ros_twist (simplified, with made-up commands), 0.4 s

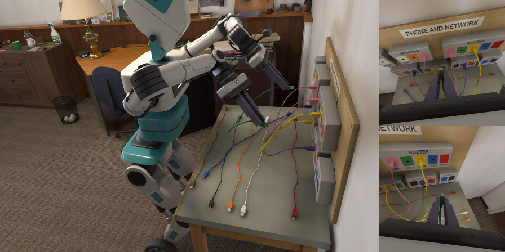R 498 -225 260, 62 -25 -74, -37 -93 0, 14. L 574 -31 309, 66 -1 -75, -2 -100 -1, 14. Base. Camera 562 -1076 769, -30 80 -52, 95 29 -11

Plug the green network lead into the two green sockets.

right_twist: {linear: {x: 0.082, y: 0.090, z: 0.075}, angular: {x: -0.01, y: 0.00, z: 0.66}}
right_gripper: {position: 0.000}
left_twist: {linear: {x: 0.094, y: -0.002, z: -0.133}, angular: {x: 0.00, y: 0.00, z: 0.00}}
left_gripper: {position: 0.000}
cmd_vel: {linear: {x: 0.000, y: 0.000}, angular: {z: 0.000}}
